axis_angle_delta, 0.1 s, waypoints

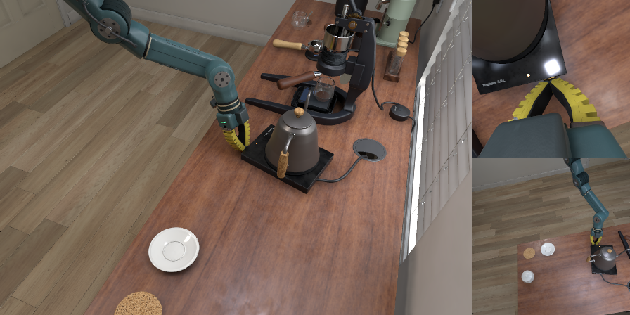R 374 81 17, 35 -8 -93, -22 -98 0, 0. Base. Camera 650 -652 789, -26 64 -72, 92 39 2

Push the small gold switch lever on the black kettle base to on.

position: -0.2 0.0 1.3; gripper: 0.0
base: 0.0 0.1 0.0
